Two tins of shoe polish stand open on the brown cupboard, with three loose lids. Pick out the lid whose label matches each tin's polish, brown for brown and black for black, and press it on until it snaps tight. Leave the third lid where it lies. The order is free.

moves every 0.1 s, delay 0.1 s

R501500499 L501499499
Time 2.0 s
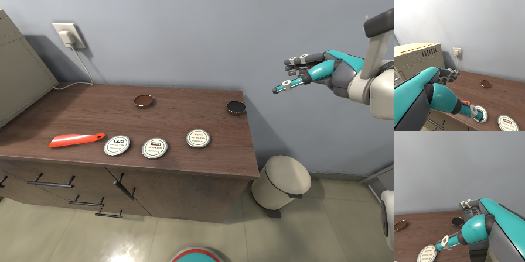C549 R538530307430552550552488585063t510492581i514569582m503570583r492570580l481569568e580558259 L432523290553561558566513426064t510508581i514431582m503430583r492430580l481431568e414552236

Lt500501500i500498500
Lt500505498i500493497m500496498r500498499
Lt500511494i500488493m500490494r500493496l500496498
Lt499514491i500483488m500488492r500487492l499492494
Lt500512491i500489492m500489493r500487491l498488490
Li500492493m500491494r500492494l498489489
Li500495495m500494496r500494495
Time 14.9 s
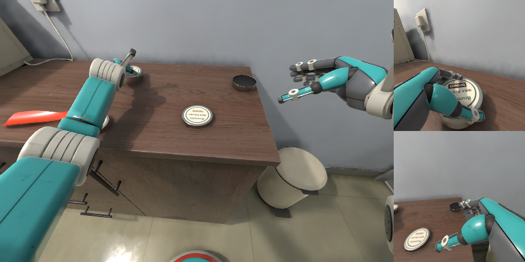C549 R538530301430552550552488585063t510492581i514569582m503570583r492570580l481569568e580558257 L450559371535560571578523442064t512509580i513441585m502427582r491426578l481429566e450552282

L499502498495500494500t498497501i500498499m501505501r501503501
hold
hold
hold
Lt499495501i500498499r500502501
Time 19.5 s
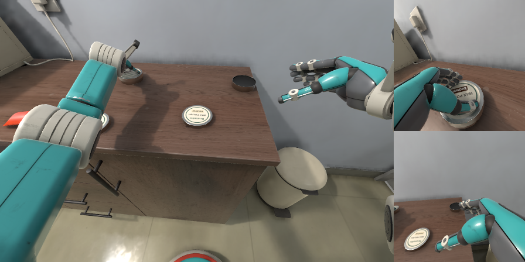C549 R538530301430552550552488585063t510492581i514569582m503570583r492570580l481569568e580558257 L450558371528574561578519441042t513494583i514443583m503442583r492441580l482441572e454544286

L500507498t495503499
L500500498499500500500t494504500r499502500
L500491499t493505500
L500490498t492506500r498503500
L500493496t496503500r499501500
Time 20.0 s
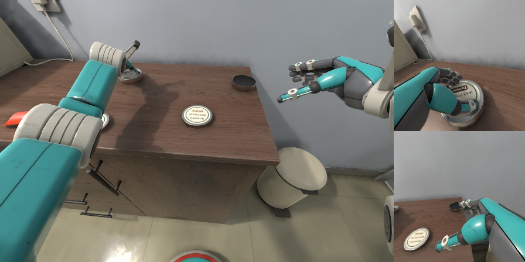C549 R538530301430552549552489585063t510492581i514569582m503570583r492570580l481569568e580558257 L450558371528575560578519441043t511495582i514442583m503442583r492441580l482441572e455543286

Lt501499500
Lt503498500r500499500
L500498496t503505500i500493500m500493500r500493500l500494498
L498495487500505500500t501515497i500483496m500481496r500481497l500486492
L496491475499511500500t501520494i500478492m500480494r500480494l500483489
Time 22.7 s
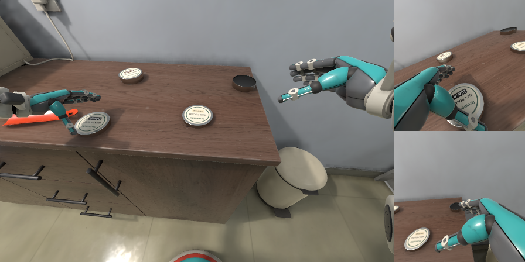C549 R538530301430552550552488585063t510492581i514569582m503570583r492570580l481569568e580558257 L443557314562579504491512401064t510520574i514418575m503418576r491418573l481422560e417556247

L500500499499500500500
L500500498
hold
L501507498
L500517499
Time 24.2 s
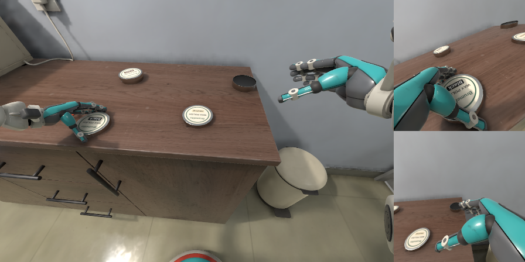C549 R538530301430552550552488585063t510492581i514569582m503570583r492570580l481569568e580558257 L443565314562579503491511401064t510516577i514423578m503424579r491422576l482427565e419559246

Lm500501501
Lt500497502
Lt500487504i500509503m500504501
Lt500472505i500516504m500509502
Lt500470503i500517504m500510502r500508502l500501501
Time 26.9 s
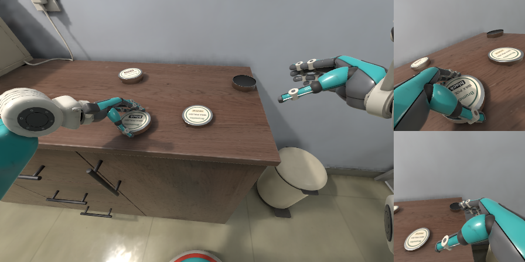C549 R538530301430552550552488585063t510492581i514569582m503570583r492570580l481569568e580558257 L469562314562579503491511401064t511510580i514434583m503427582r492426578l481432568e422560252

L500504498
L499502499
Lt498495501i499501500m499506501r500503501l501500500
hold
hold
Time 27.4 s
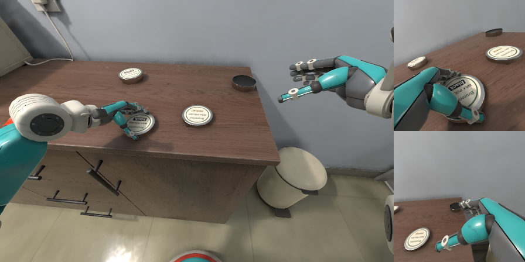C549 R538530301430552550552488585063t510492581i514569582m503570583r492570580l481569568e580558257 L470564314562578504491512401064t511510580i515434583m503427582r492426578l482431567e422562252

Lt499497501m500503501r500501500
Lt499500500i500500501m501500500r500499500
Lt500502499i500498500m500498499r500498499l500499499
Lt500504498i500496498m500496497r500496497l500497498
Lt499507496i500486493m499492494r500493495l500492494
Lt497506496i499485491m499495496r500496497
Lt498503498l499496497
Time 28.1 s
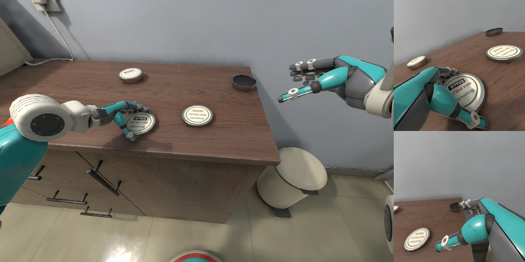C549 R538530301430552550552489585063t510492581i514569582m503570583r492570580l481569568e580558257 L470564314562578503491511401064t511516577i515425579m503420577r492420574l482426563e422562252

L500500498t500501499i499497498m500501500l499498498
L500498498t501500500i500501501
L500494499
L500488499i500501501
L499480499
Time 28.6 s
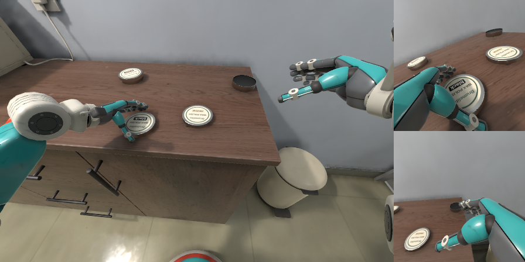C549 R538530301430552550552488585063t510492581i514569582m503570583r492570580l481569568e580558257 L470563314562579503491511401064t510518576i514420576m503420577r492420574l481424562e422561252

L493475498500499498500
L481473496500497495500
L470473494500495492500
L463474493500494491500
L459475494501494490500
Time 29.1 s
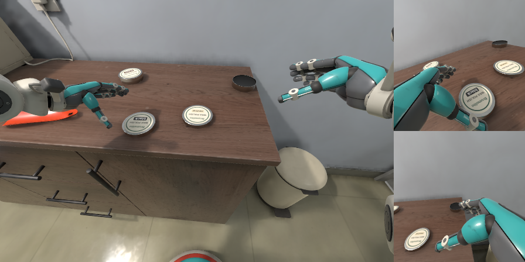C549 R538530301430552550552488585063t510492581i514569582m503570583r492570580l481569568e580558257 L461550312568573506497511401064t510518576i514420576m503420577r492420574l481424562e419556251

L459475494501494490500
L459475493500494490500
L460476493500493490500
L469481494500495493500
L485490496500498497500
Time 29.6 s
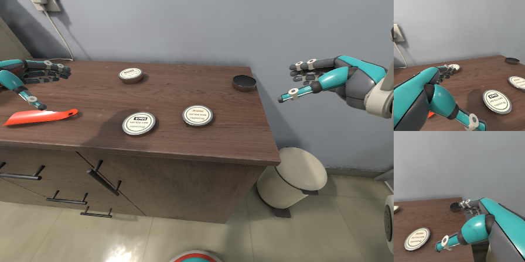C549 R538530301430552550552488585063t510492581i514569582m503570583r492570580l481569568e580558257 L440537310579560515511511401064t510518576i514420576m503420577r492420574l481424562e416554247

hold
hold
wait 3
Rt500498499i500503498m500501499
Rt500492496i500509495m500506497r500504498l500501499
Rt500487492i500515491m500513493r500509495l499505496
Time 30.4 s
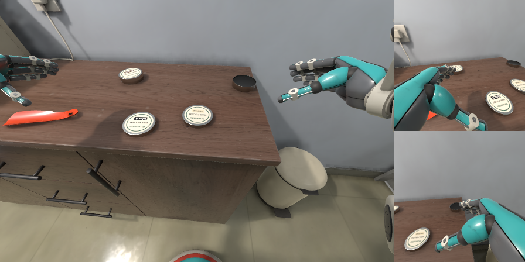C549 R538530301430552550552488585063t510492581i514570582m503570582r492570580l481569568e580558257 L437535310579559516512511401064t510518576i514420576m503420577r492420574l481424562e416553247

Rt500486490i500515490m500513492r500514491l499511491
Rm500511492l498513489
Rt500495495m500507494r500508494l499509491
Rt500498498r500505496
Rl500503496
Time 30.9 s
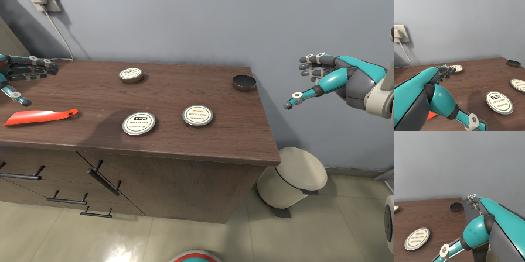C549 R538530301430552550552488585063t510476570i514587571m502587572r492585571l480580558e580558257 L438535310579559516512511401064t510518576i514420576m503420577r492420574l481424562e416553247

R498500500t500502502i500494504m500495504r500496503l501498502
R481505508499498498500t500504504
R464510516498496495500m500495504
R454513516498496494500i500499500m500499500
R452516511498496494500t500508504i500495503m500497501
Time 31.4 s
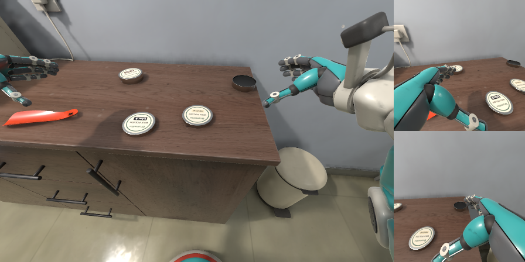C549 R530532305431555547549488586063t510478573i514582574m503583575r492583572l481578560e575558262 L438535310579559516512511401064t510518576i514420576m503420577r492420574l481424562e416553247

R452519503497495494500t500500499i500500501m500499500
R453521497497495494500t500505502i500498501m500498501
R453520499497495494500t501517507i500492503m500495502
R452518505497495493500t500500501i500499500m500500501
R452517508497495493500t500505503i500496502m500498501e471489513
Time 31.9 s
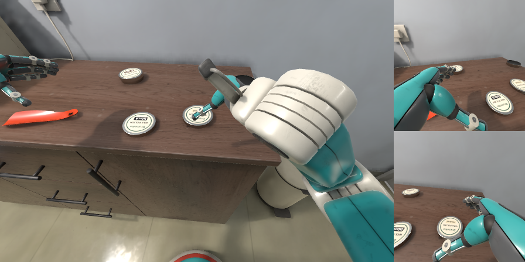C549 R505543307434565538540488591063t510487577i514577577m503580576r492583573l481578560e558559272 L438535310579559516512511401064t510518576i514420576m503420577r492420574l481424562e416553246

R452517508498495494500t500489495i500506497m500503499e471488511
R453518508498495494500e467492507
R452518508497495494500e464490506
R452517508497495494500e466481506
R456516508497496495500e468476505
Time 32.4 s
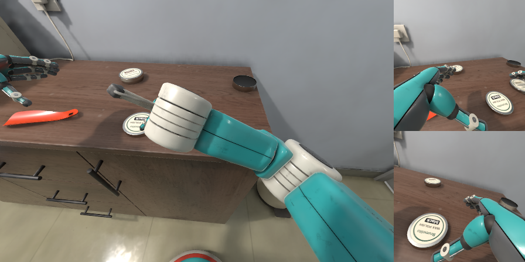C549 R479553312440575529530488595063t510481575i514581575m503581576r492583573l481578560e541554277 L438536310579559516512511401064t510518576i514420576m503420577r492420574l481424562e416553246

R473509505498498497500e479483502
hold
hold
R502499499
hold
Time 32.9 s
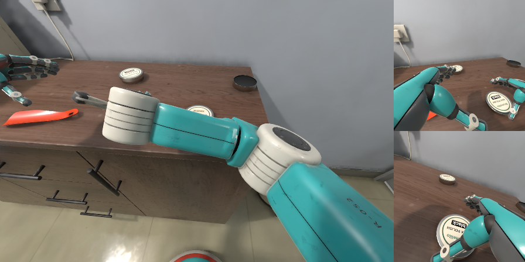C549 R467557314443579525526489596063t510480575i514581574m503581576r492583573l481578560e532548278 L438535310579559516512511401064t510518576i514420576m503420577r492420574l481424562e417553246

hold
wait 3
R502509498e503501500
R503519498e506502500
R502518499e505501500
R501511499e502500500
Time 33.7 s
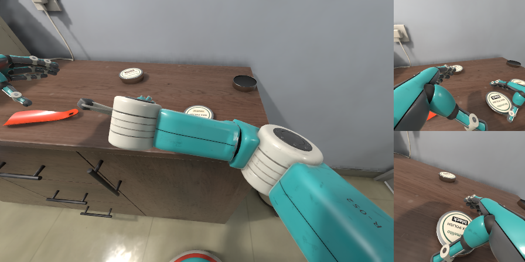C549 R467561314443578525526489596063t510480575i514581574m503581576r492583573l481578560e533548279 L438536310579559516512511401064t510518576i514420576m503420577r492420574l481424562e417553246

R501505499e501500500
hold
hold
hold
Rt500505503i500496503m500495503r500495503l500495504
hold
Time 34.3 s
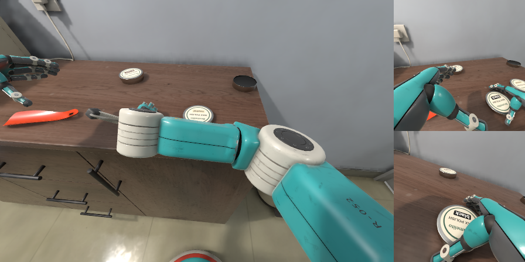C549 R467565314443578524526489596063t510480575i514581574m503581576r492583573l481578560e534548279 L438536310579559516512511401064t510518576i514420576m503420577r492420574l481424562e417553246

Ri500496503m500495503r500495503l500496503e500495501
R501499499t500502501i500496503m500497502r500496503
Rt500502501m500498502
Rt500502501
Rt500506502i500494502m500497501
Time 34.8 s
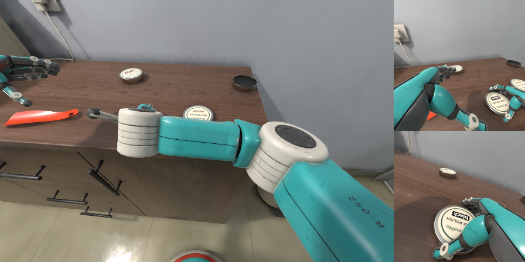C549 R467565314443578524526489596063t511486578i514575579m503575580r492576578l482571566e534547279 L438536310579559516512511401064t510518576i514420576m503420577r492420574l481424562e417553246

Rt500520504i500488503m500493501
Rt499521504i500489503
Rt498509502i500496501m500495501r500492503l500496503
Rt497505502i499498502m500493503r500489502
Rt497503501i499500501r500499500l500498502
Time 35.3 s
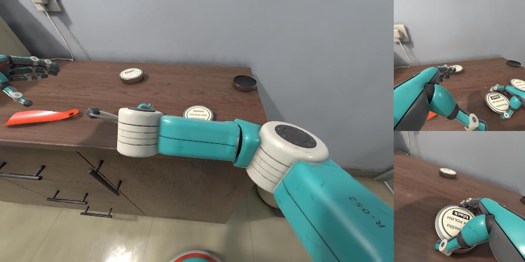C549 R467565314443578525526489596063t512492580i514566582m503575580r492574578l482570567e534547279 L438536310579559516512511401064t510518576i514420576m503420577r492420574l481424562e417553247

Rt497503501i499501500m500494502r500501500
Rt498502500i499502499m500495501r500503499l500501500
Rt498501500i499503499m500495501r500501500l500501499
Rr500499500l501500500
Rt498500500m500495501
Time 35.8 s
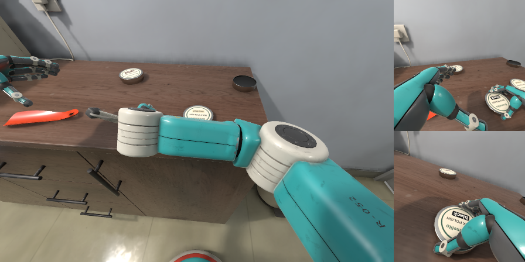C549 R467564314443578525526489596063t511490580i514567583m503574582r492575578l482570567e534547279 L438536310579559516512511401064t510518576i514420576m503420577r492420574l481424562e416553247

Rt498505501i499500500m500492502
Rt498506501
Ri499498501m500491502
Rt498505501
Rm500492501
Ri499499500r500499501l500499501
hold
R500499499
R500498499
R501495498m501491502r500498501e500493502
R501492498e501490502
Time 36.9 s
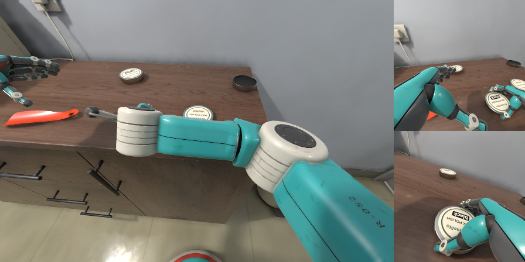C549 R467564314443578525526489596063t511491580i514567583m502574582r491574579l482570567e534547279 L438536310579559516512511401064t510518576i514420576m503420577r492420574l481424562e416553246

R503487499i500498501m501493501r501497501e502487502
R505483501e504485502
R513483505500501500500e509486503
R525486510501504500500
R535491516501507499500
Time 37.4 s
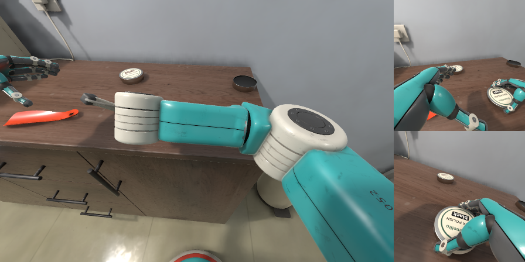C549 R469558316443579525527489596063t511491580i513566583m503573582r492573579l482569567e537540280 L438536310579559516512511401064t510518576i514420576m503420577r492420574l481424562e417553246

R542496519501509499500
R545499521501510499500
R546499521501510499500e527499497
R546499522501510499500e527497495
R547499522501510499500
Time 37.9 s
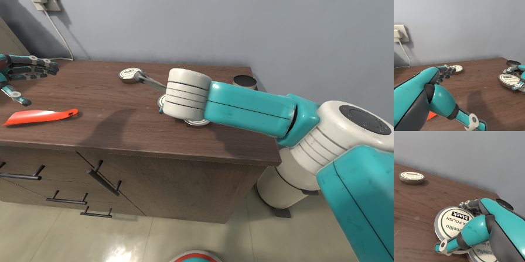C549 R490555326449579534541487590063t511491580i513566583m503573582r492573579l482569567e551539280 L438535309579559516512511401064t510518576i514420576m503420577r492420574l481424562e416553246

R546499521501510499500
R546499521501510498500
R546499522501510498500
R546499522501510499500
R546499521501510499500e510497496
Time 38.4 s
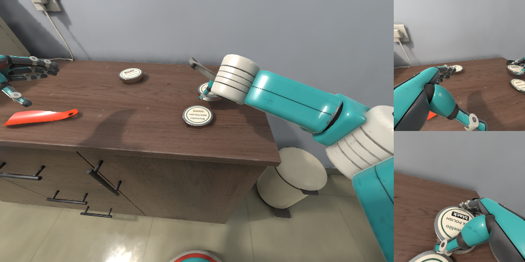C549 R512555337457579543555485582063t511491580i513566583m503573582r492573579l482569567e562539277 L438536310579559516512511401064t510518576i514420576m503420577r492420574l481424562e416553246

R546499521501510499500e508495497
R546499521501510499500
R546499521501510499500
R536498516501508499500t498504501i500498500m499493501
R518499507
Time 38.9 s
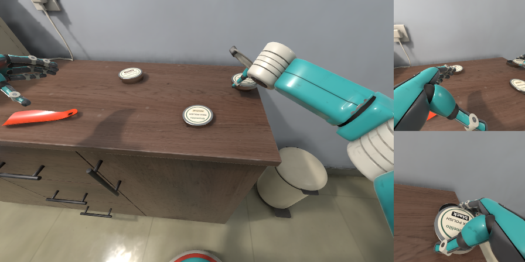C549 R539555351468579552570483570063t511491580i513565583m503573582r492573579l482569567e566537275 L438535309579559516512511401064t510518576i514420576m503420577r492420574l481424562e416553246

hold
hold
hold
hold
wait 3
R496502503503500499500
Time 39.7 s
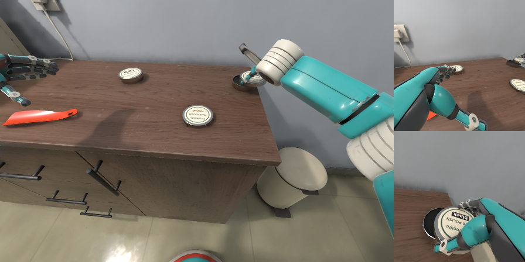C549 R543555353470579553572482567063t511490580i514564583m502573582r491573579l482569567e566537275 L438535309579559516512511401064t510518576i514420576m503420577r492420574l481424562e416553246

R491504508506499499500
R489505511508499499500
R490506510508499499500
R494506505
R499506501502500500500
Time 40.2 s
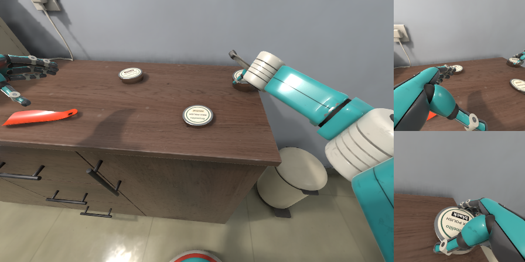C549 R539557358471574561570473566063t511490580i514564583m502573582r491573579l482569567e561540277 L438535309579559516512511401064t510518576i514420576m503420577r492420574l481424562e416553246

R502503500i500501500m501493501r500497501l500501500
R503501500
R504500500
R504500500
R503500500498500502500
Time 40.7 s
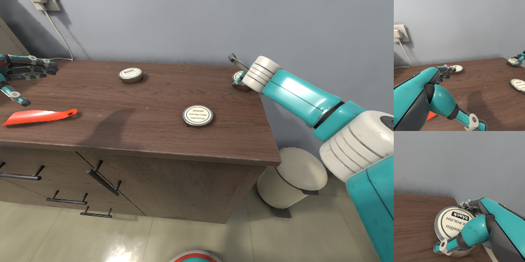C549 R540559360471573562571473565063t511490580i514565583m503573582r491573579l482569567e560541277 L438535309579559516512511401064t510518576i514420576m503420577r492420574l481424562e416553246

R502502500495500505500
R501503499494500507500
R502503498494500507500
hold
R501500498
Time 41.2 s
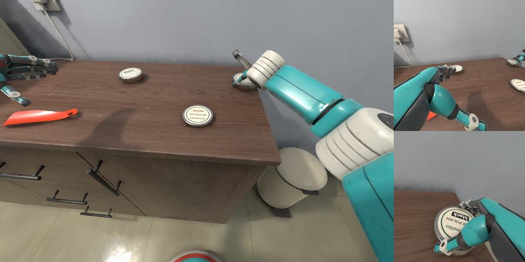C549 R540560360465575556572484567063t511490580i514565583m503573582r491573579l482569567e559540278 L438535309579559516512511401064t510518576i514420576m503420577r492420574l481424562e416553246

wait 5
R501499497
hold
hold
hold
Rt499502500m500497500r501498501
Rt501500500m500500501r500500501
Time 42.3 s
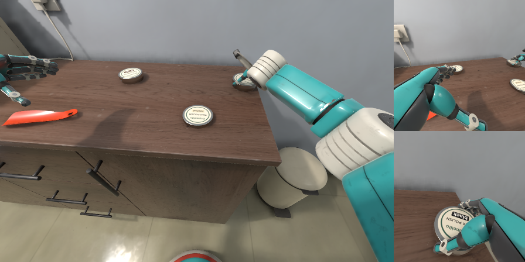C549 R540560360464576555572485567063t511490580i514565583m503573582r491573579l482569567e559540278 L438535309579559516512511401064t510518576i514420576m503420577r492420574l481424562e416553246

Rt500498499i500502500m500502499r500502499l500502499
Rt499496498i500505499m500504497r500503497l500503498
Rt503492495i500512494m500507494r500507495l500506495
Rt499495497i500511494m500504496r500505497
Ri500508495m500501499
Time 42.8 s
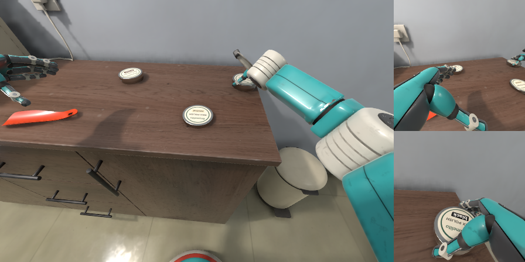C549 R540560360464576555572485567063t511487579i514569582m502577580r491576577l482572566e559540278 L438535309579559516512511401064t510518576i514420576m503420577r492420574l481424562e416553246

Ri500506496r501500500
R501498497
R501494497l499503498
R500490498499501499500
R499489499496501495500
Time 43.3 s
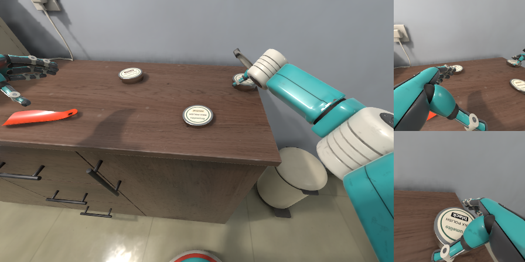C549 R540560360464576555572485567063t510483576i513577578m502579578r492580575l482574563e559540278 L438535309579559516512511401064t510518576i514420576m503420577r492420574l481424562e416553246

R498491499496500494500
hold
hold
hold
Rt500508505i500480505m500488505r500487505l500490507
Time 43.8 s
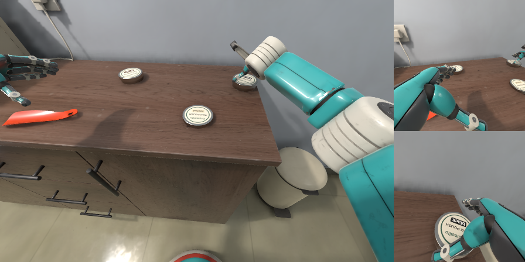C549 R540556360469580552572484568063t510483576i513578578m502579578r492580575l481577561e556537279 L438535309579559516512511401064t510518576i514420576m503420577r492420574l481424562e416553246

Rt499511506
Ri500485503m500488504r500488503l500491506
Rt500512502i500495500m500490501r500492501l500492504
Rt500511501m500494500r500494500
Rt500506500m500495500r500494500l500498501
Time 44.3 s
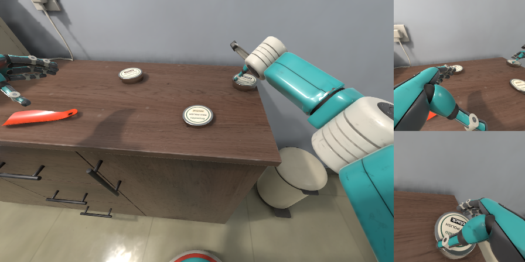C549 R540556360469580552572484568052t510498582i513558583m502562583r492563580l481563570e556537279 L438535309579559516512511401064t510518576i514420576m503420577r492420574l481424562e416553246

Rt500503500m500496500l500497501
Rt500504500i500497500m500498500
Rt501519499i500490500m500495500
Rt500506500i500497500m500498500
R501500498t500496500i501504500m500501500l501499501
R501502498m500502500
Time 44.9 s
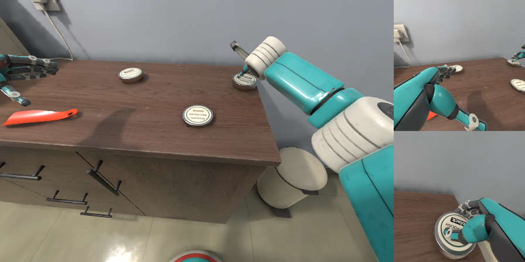C549 R540556360469580552572484568030t510513582i513551583m503556583r492559580l481560572e556537279 L438535309579559516512511401064t510518576i514420576m503420577r492420574l481424562e416553246

R501504498i500504500l501500500
R501505498
R501506497l500501500
R500508497
R500509498t497498499
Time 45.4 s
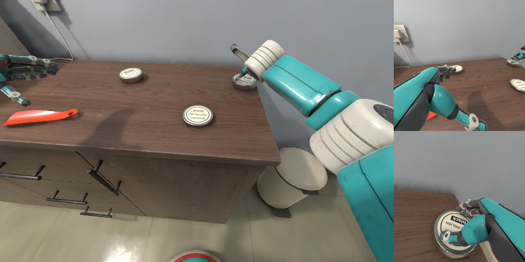C549 R540558361469580552572484568042t512506583i514558583m502558583r493559580l482560572e556538279 L438535310579559516512511401064t510518576i514420576m503420577r492420574l481424562e416553247

R501509499t496497499
R501504500t494495500r498497501
R500495500499501500500t493495500
R500491500t492494500
R500492498t493496499r498498500
